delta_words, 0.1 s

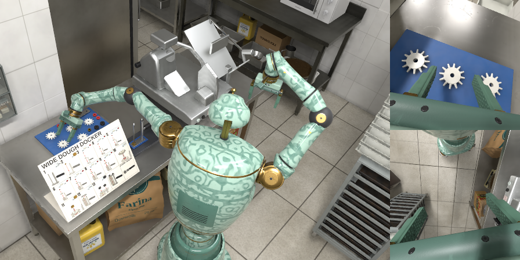R 417 1039 1256, 0 100 0, -91 0 41, 110. L -530 1441 1318, -36 74 -56, -84 0 54, 67. Base. Camera 1498, 8 71 70, 99 -11 0

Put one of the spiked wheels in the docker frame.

R right 0 L right 0 tipaway 0 B500500500
